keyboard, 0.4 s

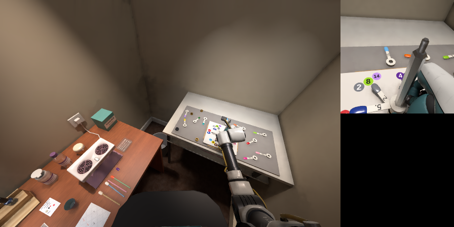R 374 671 469, -25 90 36, 84 1 54, 22, tips 16 21 106, 16 73 108, 7 43 72, -10 42 61, -22 40 55. Base. Camera 1516, 0 72 70, 100 0 0

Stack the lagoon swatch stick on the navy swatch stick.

> d19 r42 s30 e3 l1 x1 index 0 -1 0 ring 0 -1 6 little 0 0 1
